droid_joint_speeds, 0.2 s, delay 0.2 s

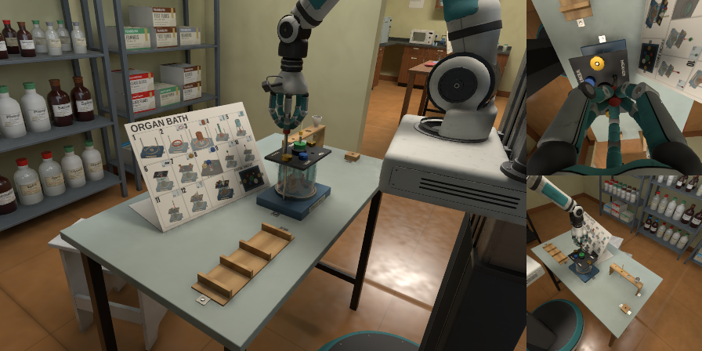R joints 12 12 125 0 44 59, 469 -89 257, 0 0 -100, 32 -95 0, 16, tips 0 -15 146, 15 -5 146, 9 13 146, -10 13 146, -15 -5 147. Torso joints 771. Base. Camera 117 830 552, 38 -82 -43, -90 -44 5

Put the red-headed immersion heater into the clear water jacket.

[0.00, 0.24, 0.03, 0.00, -0.27, 0.00, 0.99, 0.000, 0.000, 0.000, 0.000, 0.000, 0.000, 0.000, 0.000, 0.000, 0.000, 0.000, 0.000, 0.000, 0.000, 0.000, 0.000, 0.000, 0.000, 0.00]
